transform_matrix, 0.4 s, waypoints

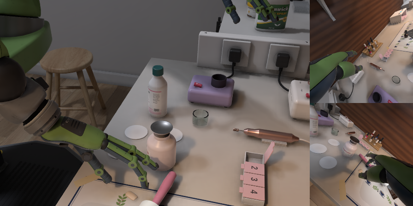R 544 -334 37, 5 -1 -100, 98 20 5, 66, tips 21 72 139, 27 162 112, 5 144 139. L 730 65 238, 8 -4 -100, -88 47 -9, 61, tips 25 -87 131, 27 -158 117, 5 -169 124. Camera 783 -752 513, -22 81 -54, 97 26 0
right matrix: -0.197 0.979 0.052 0.544 0.980 0.197 -0.008 -0.334 -0.018 0.050 -0.999 0.037; gripper: 0.066; thumb: 0.021 0.072 0.139; index: 0.027 0.162 0.112; middle: 0.005 0.144 0.139
left matrix: -0.467 -0.881 0.079 0.730 -0.884 0.465 -0.039 0.065 -0.002 -0.088 -0.996 0.238; gripper: 0.061; thumb: 0.025 -0.087 0.131; index: 0.027 -0.158 0.117; middle: 0.005 -0.169 0.124

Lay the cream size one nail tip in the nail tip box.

right matrix: 0.273 0.943 0.192 0.570 0.962 -0.268 -0.052 -0.303 0.002 0.199 -0.980 0.032; thumb: 0.022 0.072 0.139; middle: 0.005 0.145 0.139
left gripper: 0.062; thumb: 0.025 -0.088 0.131; middle: 0.005 -0.169 0.125
